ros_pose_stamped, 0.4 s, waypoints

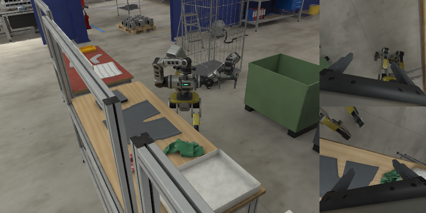R 401 38 1092, 10 6 -99, 44 89 10, 110. L 300 350 1049, 0 0 -100, 0 -100 0, 110. Base. Camera 2153 45 1977, -85 -12 -51, -10 99 -6
right_pose: {position: {x: 0.4008, y: 0.0382, z: 1.0924}, orientation: {x: 0.228, y: 0.972, z: 0.040, w: 0.045}}
right_gripper: {position: 0.1100}
left_pose: {position: {x: 0.3002, y: 0.3496, z: 1.0488}, orientation: {x: 1.000, y: 0.000, z: 0.001, w: 0.000}}
left_gripper: {position: 0.1100}
base: {forward: 0.0000, left: 0.0000, turn_left: 0.000}

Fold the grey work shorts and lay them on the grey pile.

right_pose: {position: {x: 0.4768, y: 0.0002, z: 1.0837}, orientation: {x: 0.481, y: 0.869, z: 0.090, w: 0.076}}
left_pose: {position: {x: 0.3003, y: 0.3494, z: 1.0490}, orientation: {x: 1.000, y: 0.000, z: 0.000, w: 0.000}}
base: {forward: -0.0001, left: 0.0001, turn_left: 0.000}
